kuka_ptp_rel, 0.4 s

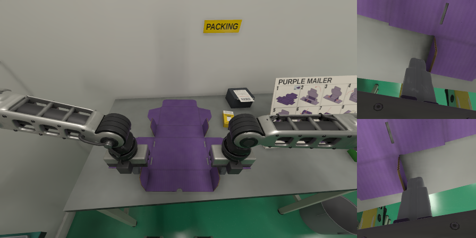R joints 75 48 -97 130 71 -83 84, 307 -149 74, 0 0 -100, 0 -100 0, 0. L joints 93 43 -117 129 -104 69 -92, 308 143 74, 0 0 -100, 0 -100 0, 0. Torso joints 429. Base. Head 0 45. Camera 121 0 504, 71 0 -71, 0 -100 0

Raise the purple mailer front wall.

R: PTP_REL {A1 1.84, A2 -1.22, A3 2.09, A4 -11.06, A5 2.86, A6 1.31, A7 -10.03}
R: GRIP(36.8)
L: PTP_REL {A1 2.24, A2 0.97, A3 -1.55, A4 6.37, A5 -1.03, A6 0.52, A7 5.09}
L: GRIP(0.4)
